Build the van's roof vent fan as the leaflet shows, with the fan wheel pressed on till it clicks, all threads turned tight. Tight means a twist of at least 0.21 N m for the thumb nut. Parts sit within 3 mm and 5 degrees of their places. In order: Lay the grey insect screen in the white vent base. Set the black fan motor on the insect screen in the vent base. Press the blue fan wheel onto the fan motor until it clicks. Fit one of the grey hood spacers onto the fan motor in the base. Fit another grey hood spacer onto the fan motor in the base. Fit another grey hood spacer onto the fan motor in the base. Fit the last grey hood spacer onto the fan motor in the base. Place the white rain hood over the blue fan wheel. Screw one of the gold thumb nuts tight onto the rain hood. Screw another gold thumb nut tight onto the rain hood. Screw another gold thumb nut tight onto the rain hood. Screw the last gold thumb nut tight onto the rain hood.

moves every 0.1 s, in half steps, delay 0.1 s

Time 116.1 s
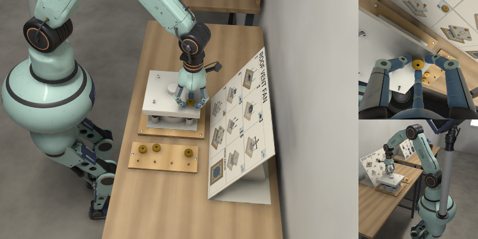C550 R513736465500600499505499400032t500475647i521512646m479512646e448625495

R499500498503382501500
R500500500503382501500
R500500500501382502500
R500500500501382502500
R500500500503380501500
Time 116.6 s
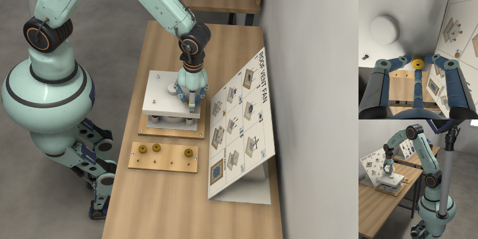C550 R513736465500600499592500461033t500475647i521512646m479512646e448625495

R500500500503382501500
R500500500500384500500
R500500500500382500500
R500500500501380502500
R500500500501382502500
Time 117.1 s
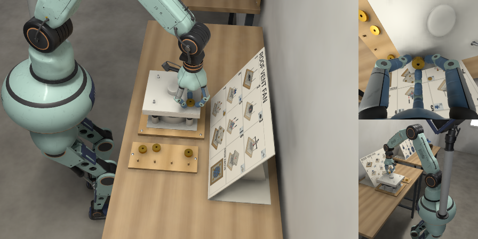C550 R513736465500600499575501567033t500475647i521512646m479512646e448625495

R500500500501382502500
R500500500501382502500
R500500500503384501500
R500500500503382501500
R499500498501380502500
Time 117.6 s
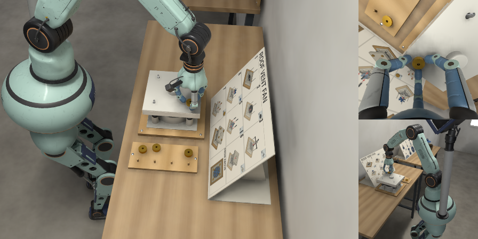C550 R513736465500600500473500596033t500475647i521512646m479512646e448625495

R498500501500390500500
R498500501500432500500
R500500500500476500500
hold
hold
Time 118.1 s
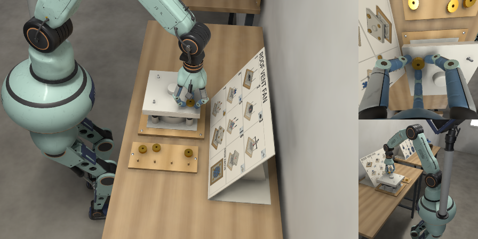C550 R513736465500600499420500560033t500475647i521512646m479512646e448625495

Rt500506500i496497500m504498500
hold
R500500500500502500500t500506500m504498500
R500500500500510500500t500506500m504497500
R500500500500550500500t500502499m501499499
R500500500499592498500t500505497i493496497m506496497
